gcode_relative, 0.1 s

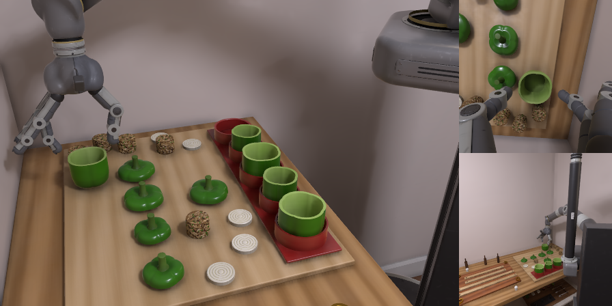R 690 377 118, -8 11 -99, 71 71 2, 91, tips 0 -58 176, 30 123 159, 0 56 178, -30 123 158. Base. Camera 62 1021 569, 36 -79 -50, -91 -41 -1

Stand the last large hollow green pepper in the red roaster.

G91 G1 X0.5 Y0.4 Z-3.1 A0.0 B0.0 C0.0 S91.1
